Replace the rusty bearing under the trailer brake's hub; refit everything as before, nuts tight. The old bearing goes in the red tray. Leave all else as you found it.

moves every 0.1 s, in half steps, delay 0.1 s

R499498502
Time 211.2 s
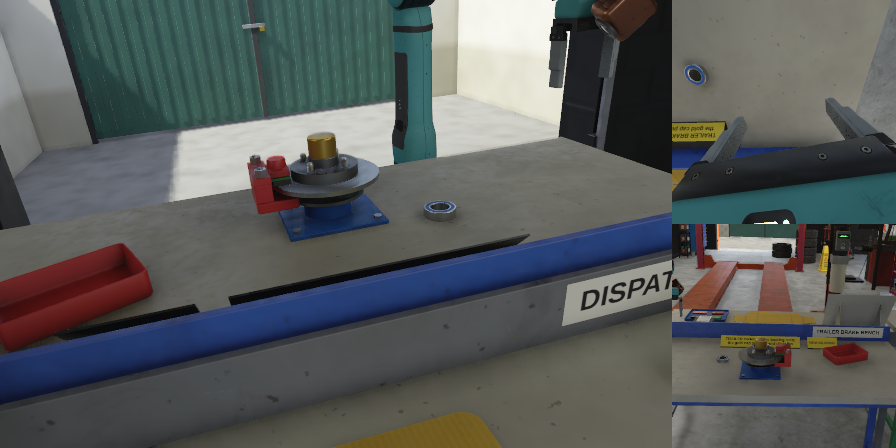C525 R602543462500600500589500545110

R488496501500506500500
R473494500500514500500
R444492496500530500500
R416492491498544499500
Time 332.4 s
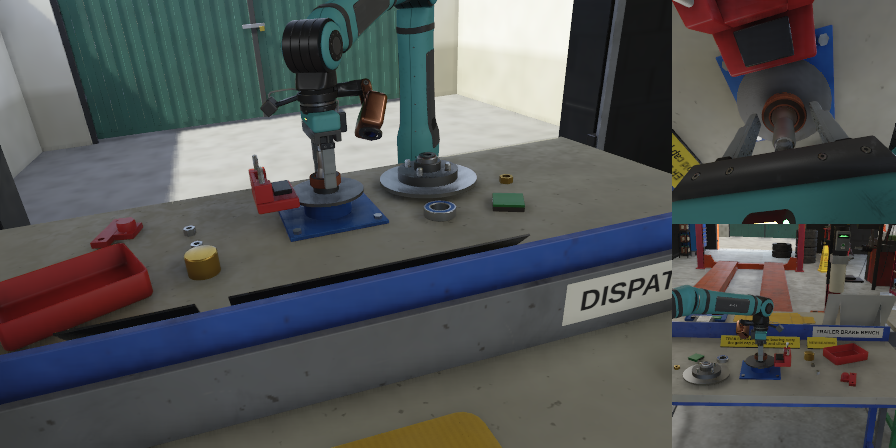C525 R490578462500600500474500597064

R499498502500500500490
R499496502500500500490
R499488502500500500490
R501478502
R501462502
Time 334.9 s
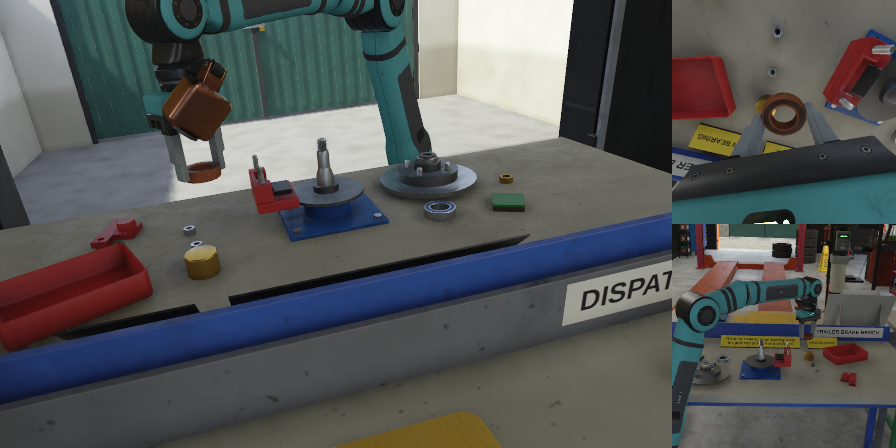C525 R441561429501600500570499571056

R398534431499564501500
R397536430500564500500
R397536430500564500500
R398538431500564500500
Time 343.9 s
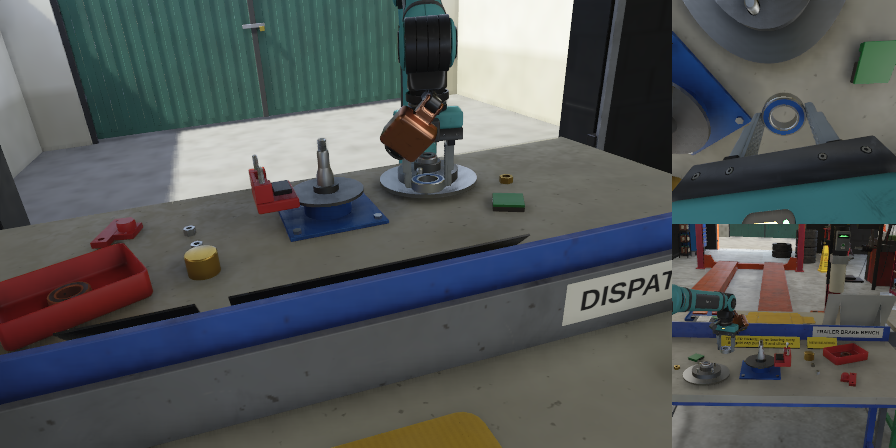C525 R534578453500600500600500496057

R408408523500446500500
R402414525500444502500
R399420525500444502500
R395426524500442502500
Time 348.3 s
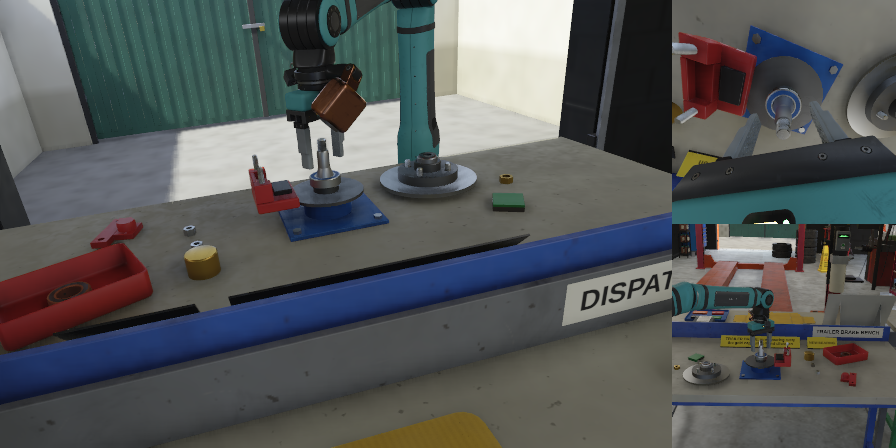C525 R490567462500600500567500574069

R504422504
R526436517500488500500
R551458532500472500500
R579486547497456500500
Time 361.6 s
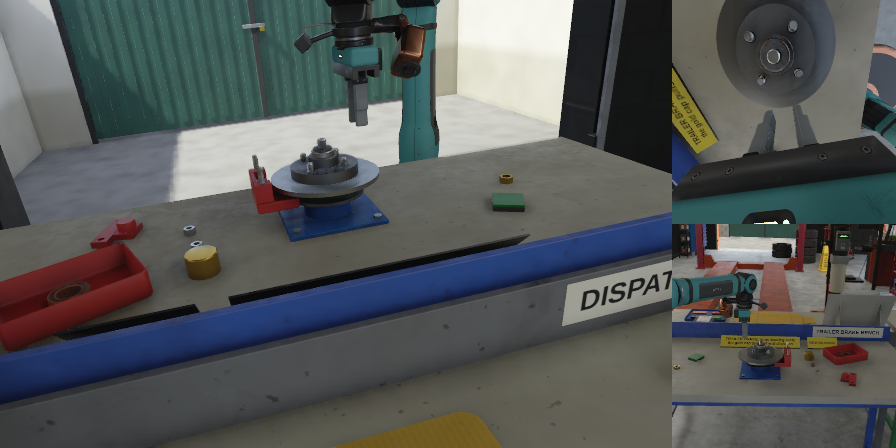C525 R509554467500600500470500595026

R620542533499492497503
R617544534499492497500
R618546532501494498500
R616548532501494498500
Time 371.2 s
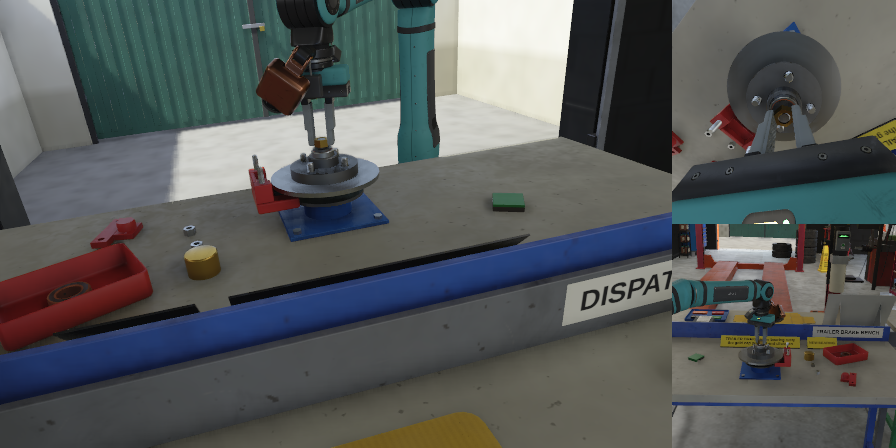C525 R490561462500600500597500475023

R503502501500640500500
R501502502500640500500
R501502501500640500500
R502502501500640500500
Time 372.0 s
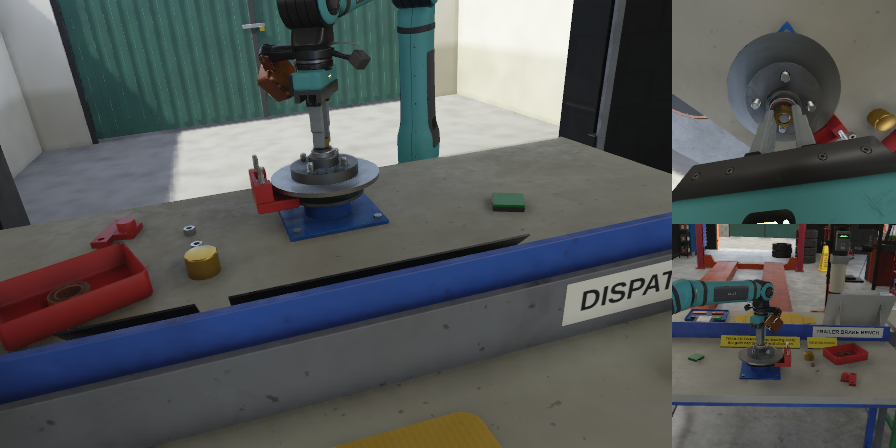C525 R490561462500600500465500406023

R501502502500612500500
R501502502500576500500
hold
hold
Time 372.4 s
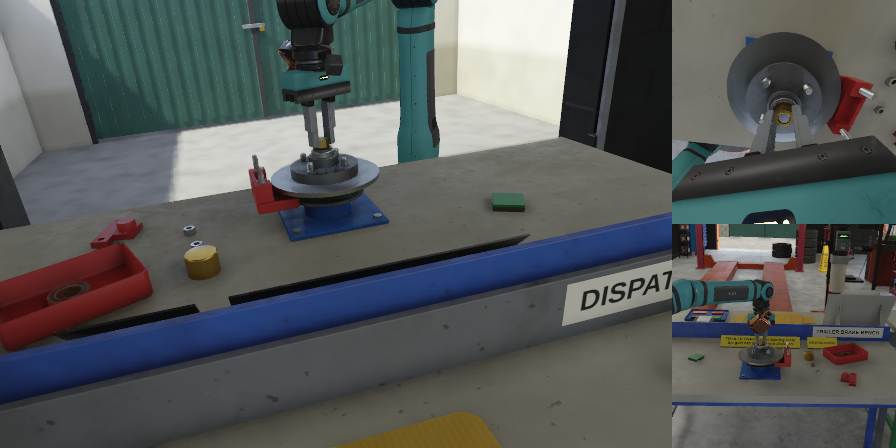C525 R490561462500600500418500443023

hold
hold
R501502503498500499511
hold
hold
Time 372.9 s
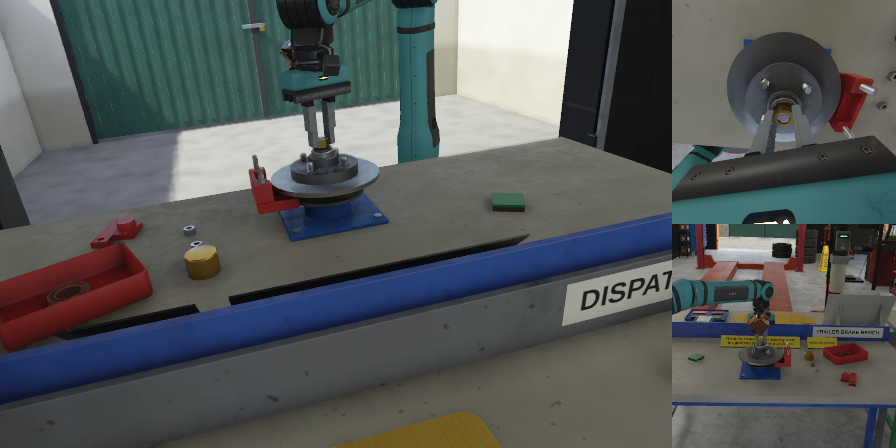C525 R490561462500600500417500444034

hold
R501496503500478500500
R501496503500434500500
R500496503500394500500
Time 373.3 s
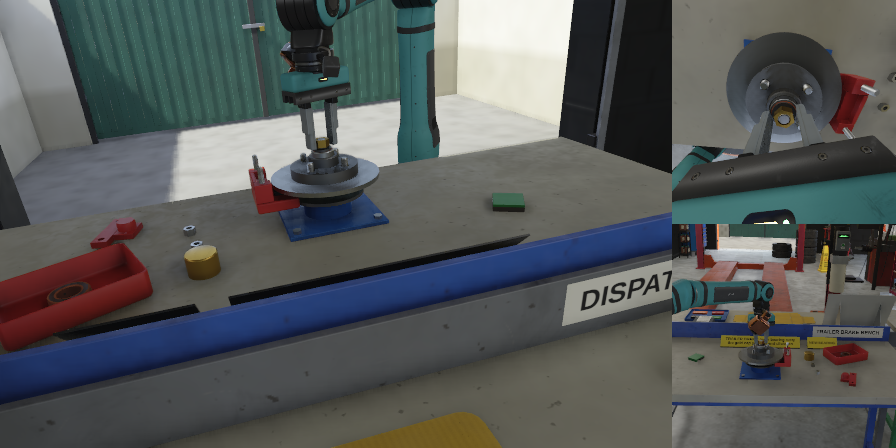C525 R490561462500600500421500439034

R500496503499374501500
R502496503498370501500
R502496504498368501500
R501496504500368500500
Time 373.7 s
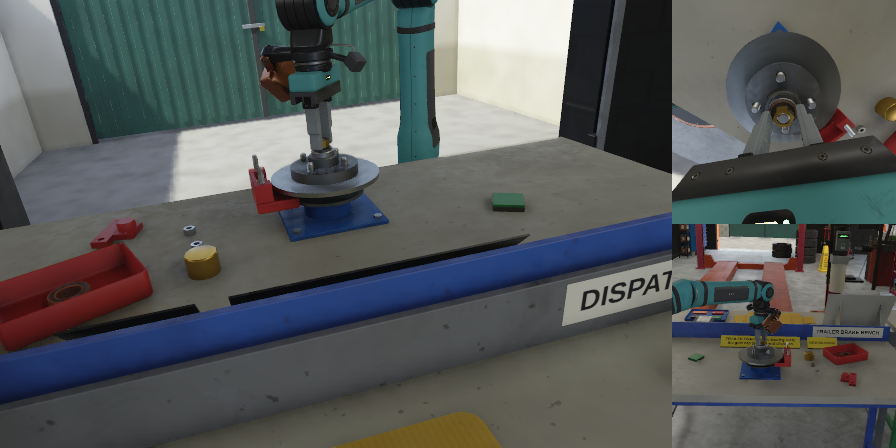C525 R490561462500600500482500402034

R500498502500366500500
R500498502500368502500
R501498503497368501500
R501496503497368501500
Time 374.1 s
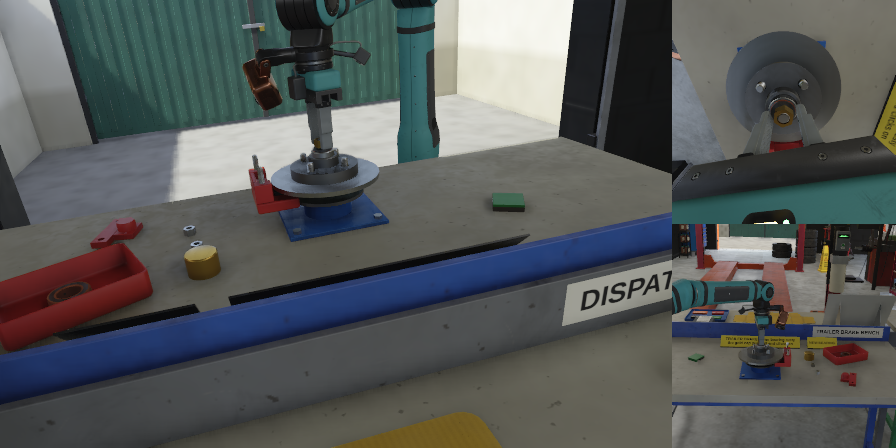C525 R490561462500600500550500413034

R500496503500368500500
R500496503500368500500
R502496504500368500500
R501496504500368500500
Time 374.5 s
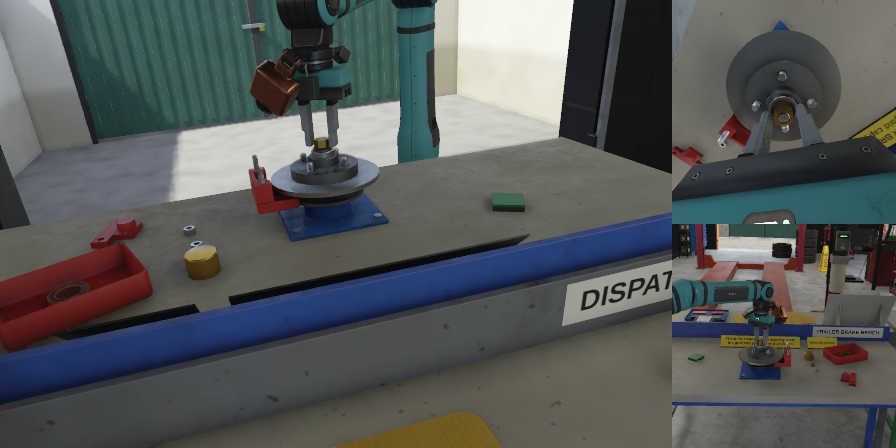C525 R490561462500600500597500475034

R500496504500368500500
R500498502500368500500
R501498503498368499500
R501498503498368499500
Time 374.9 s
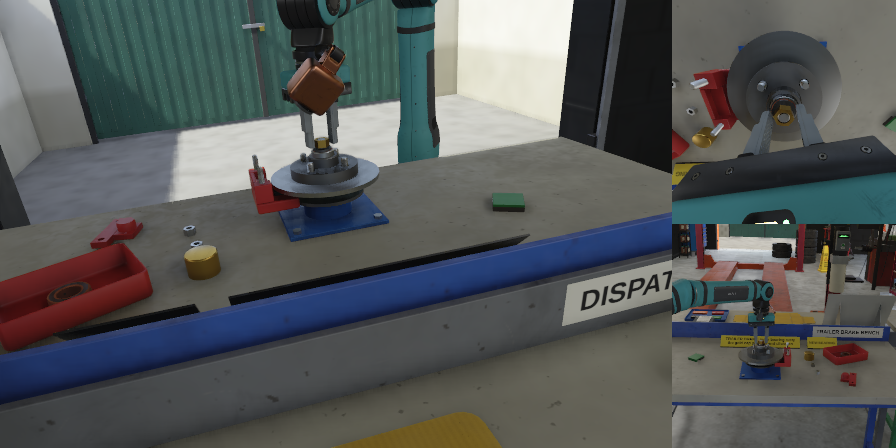C525 R490561462500600500586500552034

R500496503500368500500
R500496503500380500500
R501496502500400500500
R501498504500432500500
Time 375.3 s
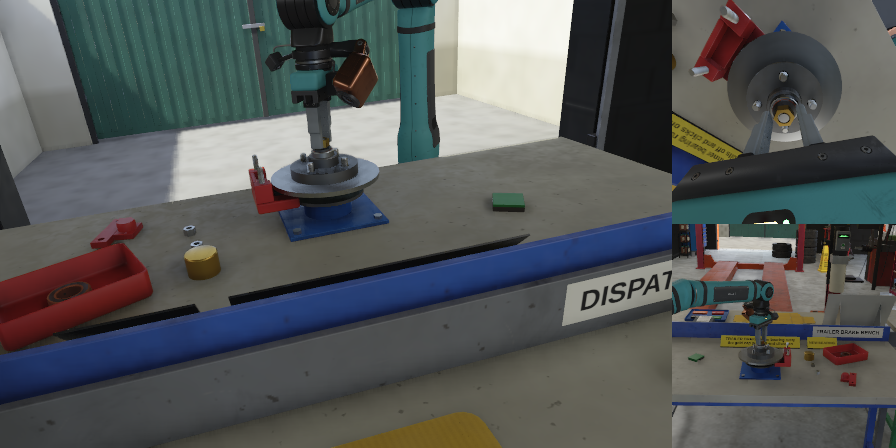C525 R490561462500600500524500597034

R500498504500464500500
hold
R502496502
R502496502500500500466
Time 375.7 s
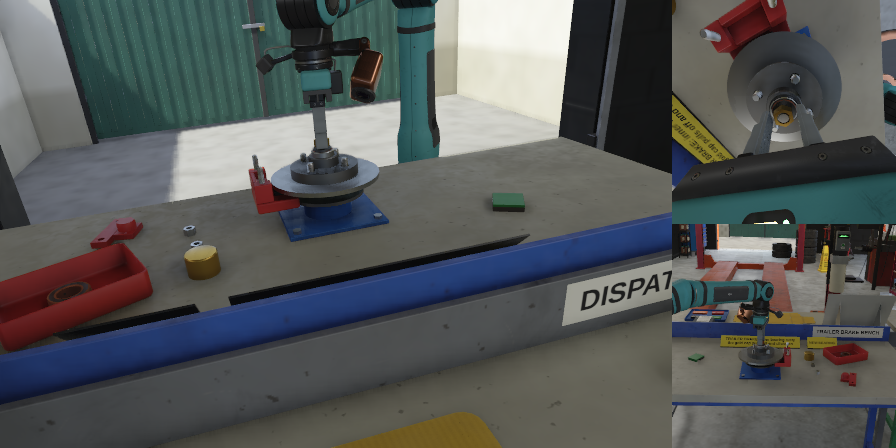C525 R490561462500600500493500600034

hold
hold
hold
R500498502500524500500
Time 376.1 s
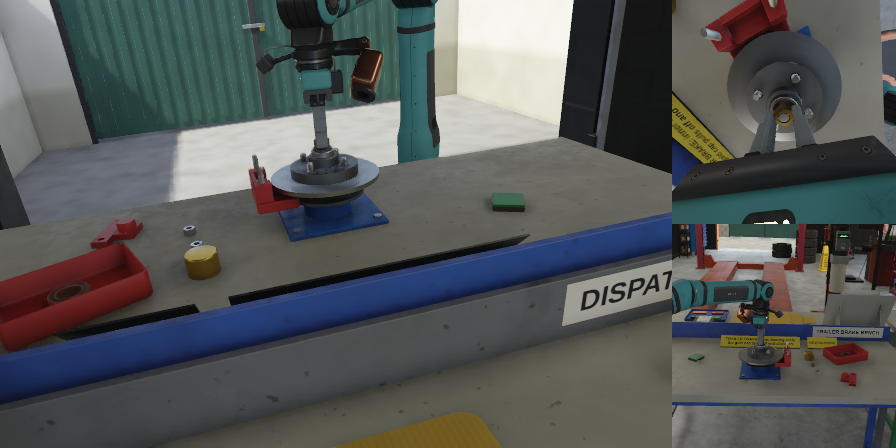C525 R490561462500600500493500600023

R500498502500566500500
R500498502500606500500
R500498502500626500500
R500498502500632500500
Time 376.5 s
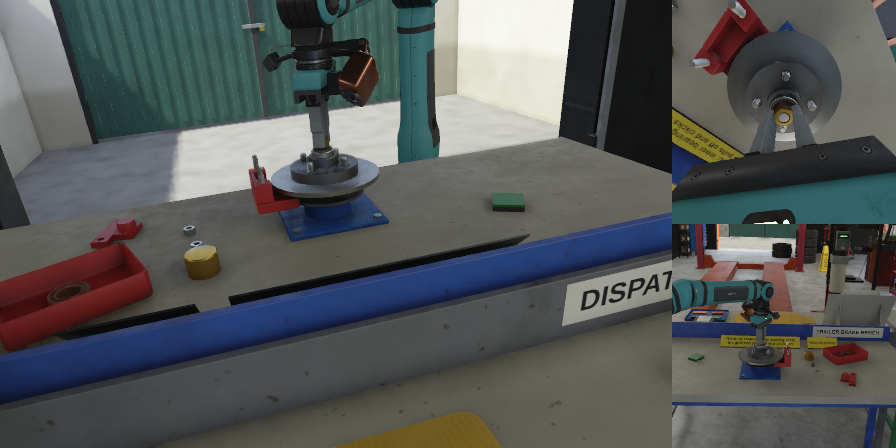C525 R490561462500600500533500594023

R501498502500632500500
R500498503500632500500
R500498503500632500500
R501498503500632500500
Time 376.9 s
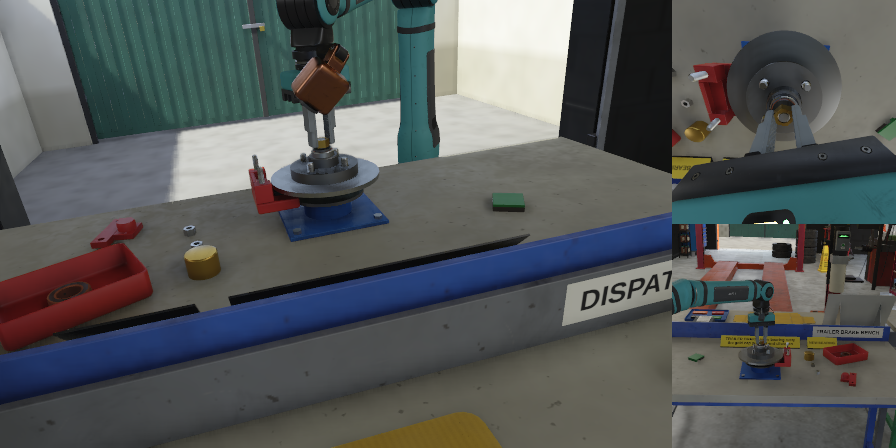C525 R490561462500600500591500542023

R501498503500634500500
R502498502500634500500
R500498504500632500500
R501498504500632500500
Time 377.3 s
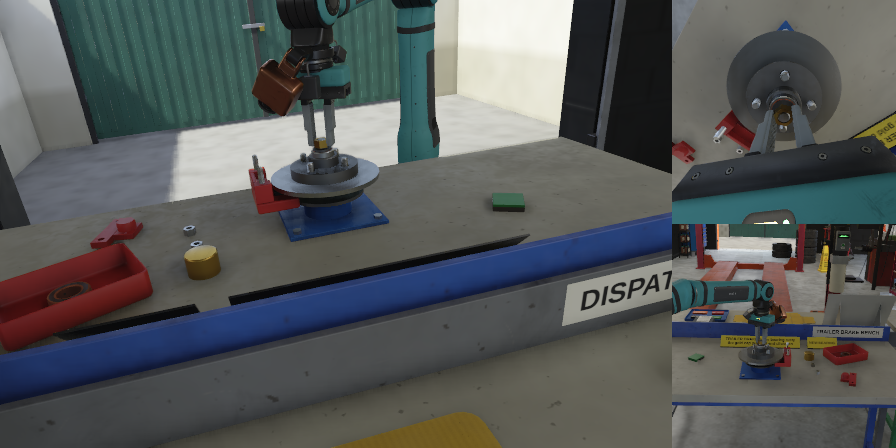C525 R490561462500600500593500464023

R502498504500632500500
R502498503500632500500
R500498503500632500500
R501498503500632500500
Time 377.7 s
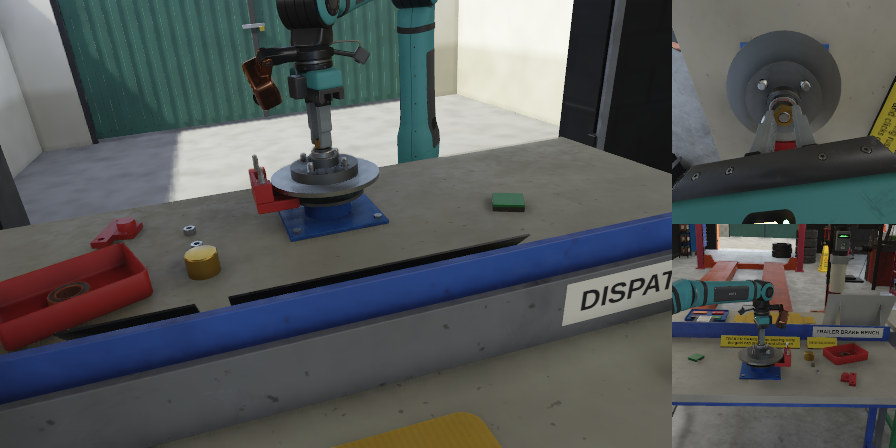C525 R490561462500600500540500408023

R501498503500632500500
R502498502500632500500
R502498502500632500500
R501498502500620500500
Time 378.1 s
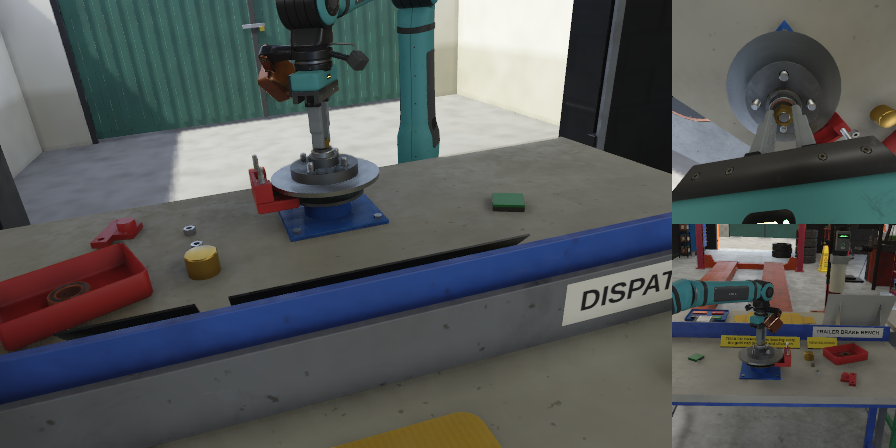C525 R490561462500600500462500407023

R501498502500600500500
R501498502500568500500
R501498501500536500500
hold
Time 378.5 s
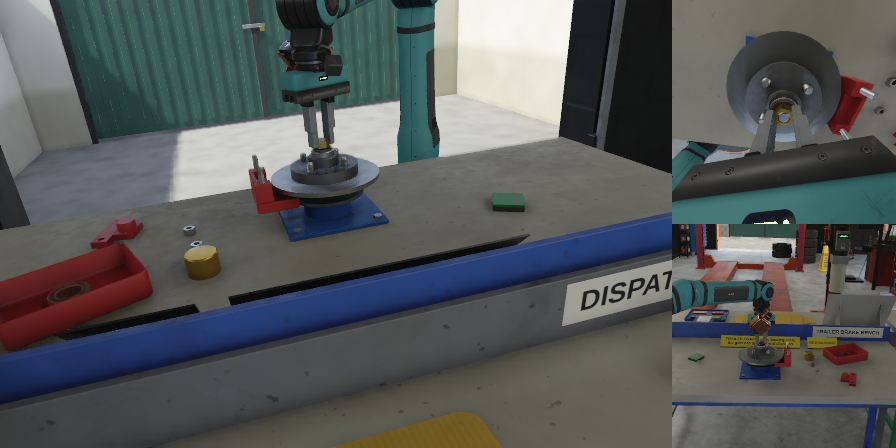C525 R490561462500600500418500442023

hold
hold
R501498503500500500511
hold
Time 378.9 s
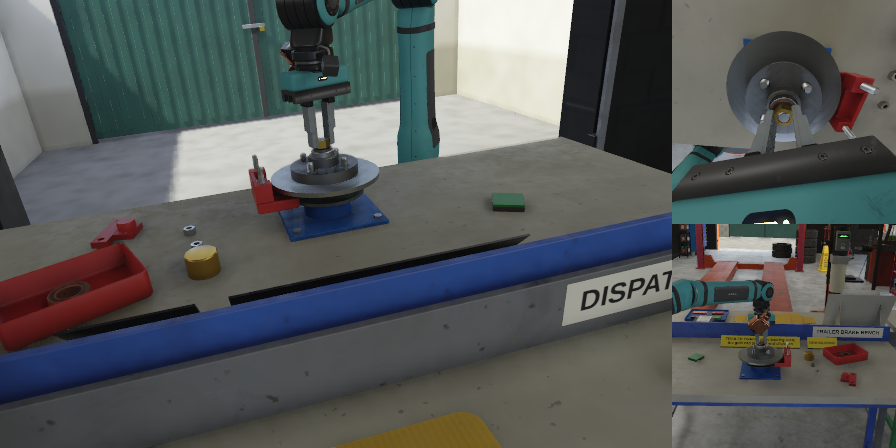C525 R490561462500600500417500445025

hold
hold
R501496503500492500500
R501496503498456499500
R502498501497412501500
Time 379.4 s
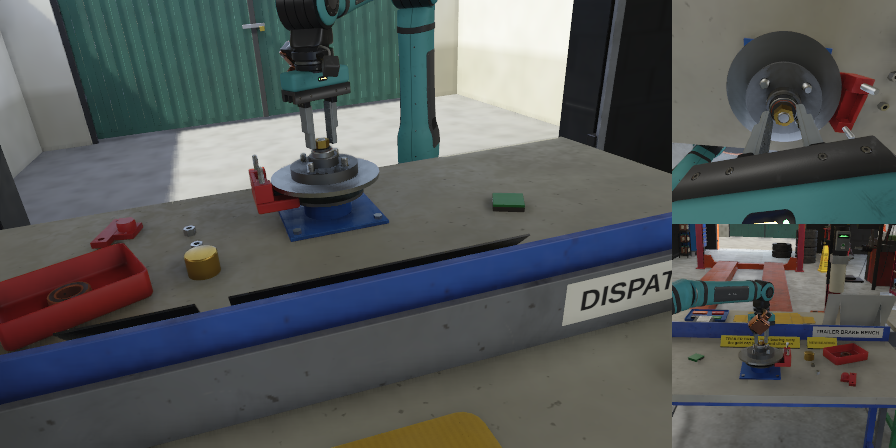C525 R490561462500600501418501443034

R500498503499380502500
R503498503499370501500
R502496503500368500500
R501498502500368500500
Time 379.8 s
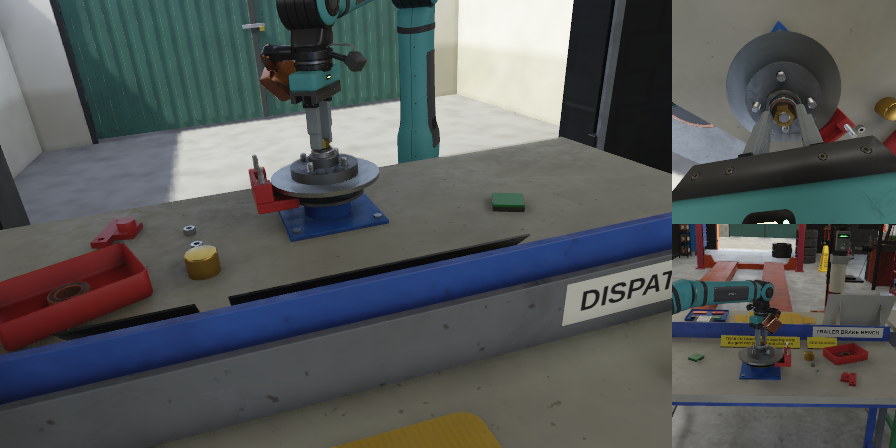C525 R490561462500600500482500402034

R500498502500368500500
R500498502500368500500
R501496504498368500500
R501496503497368501500
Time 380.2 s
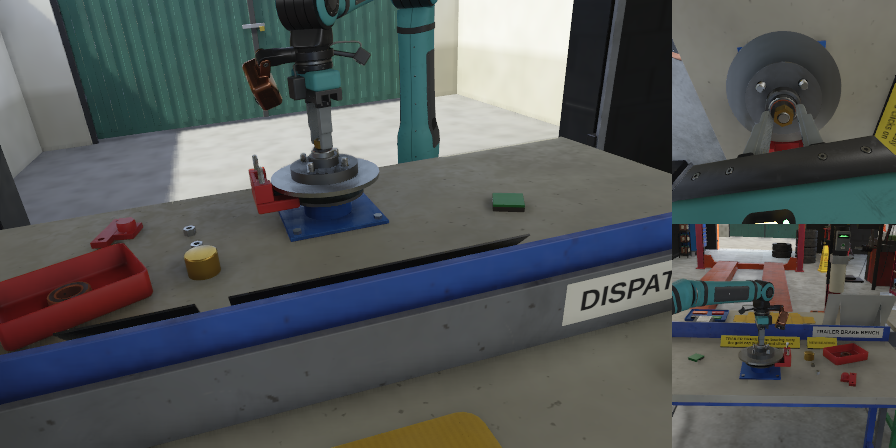C525 R490561462500600501550500413034

R500496503497368500500
R500498503499368501500
R499498503500368500500
R501498504500368500500
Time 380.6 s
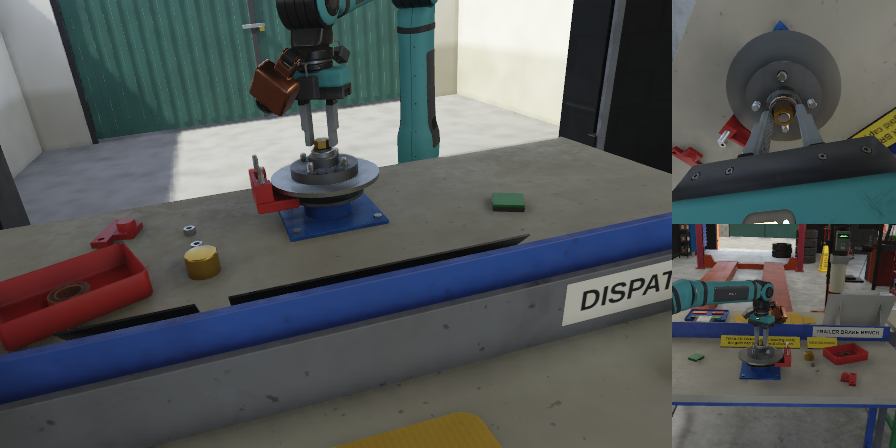C525 R490561462500600500597500475034

R502498502500368500500
R502498502500368500500
R501498502500368500500
R501496503500368500500
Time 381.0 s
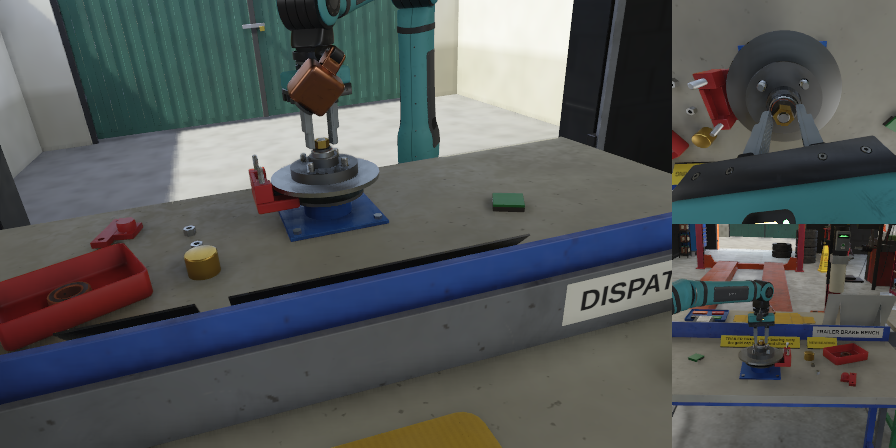C525 R490561462500600500586500552034

R500496503500368500500
R500496503500372500500
R499498503500390500500
R501498502499414498500
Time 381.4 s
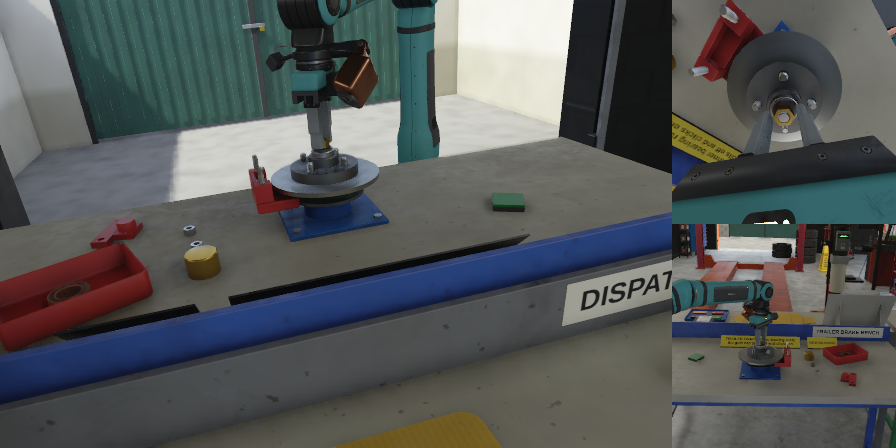C525 R490561462500600500524500597034

R501498504500448498500
hold
hold
R502496502500500500466
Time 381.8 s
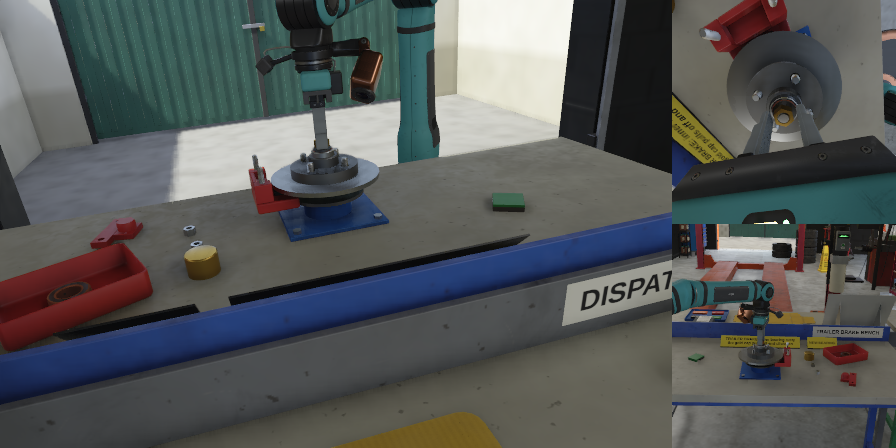C525 R490561462500600500493500600034

hold
hold
hold
R500498502500508500500
R500498502500544500500
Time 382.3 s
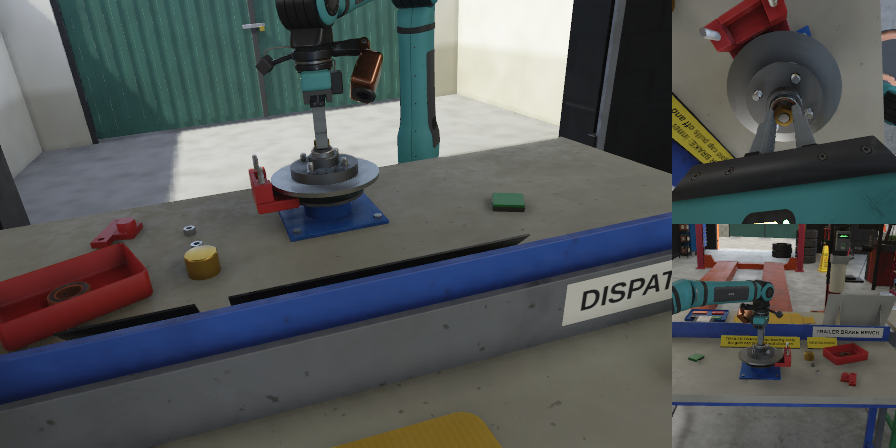C525 R490561462500600500493500600023

R500498502500588500500
R500498502500620500500
R500498502500630500500
R501498502500632500500
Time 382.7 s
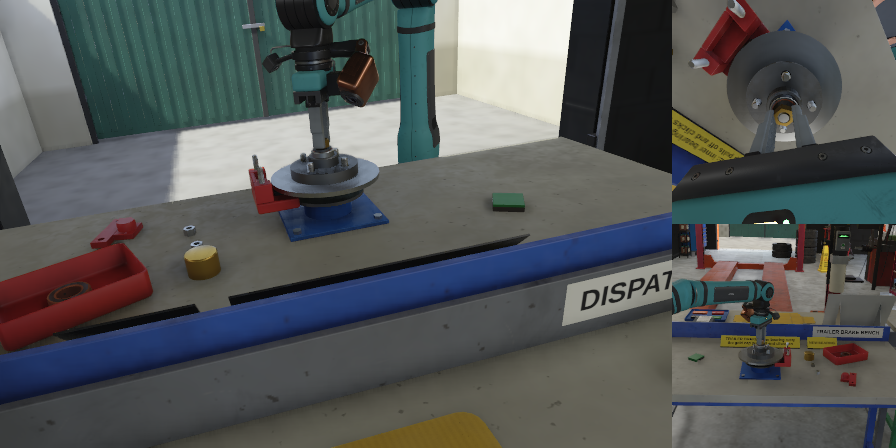C525 R490561462500600500534500594023

R501498502500632500500
R500498503500632500500
R500498503500632500500
R501498503500632500500
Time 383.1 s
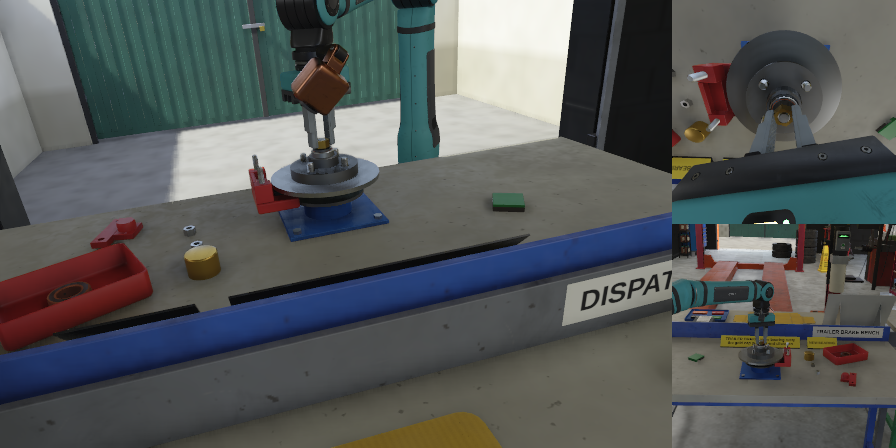C525 R490561462500600500591500542023

R501498502500632500500
R502498502500632500500
R501498504500632500500
R501498504500632500500
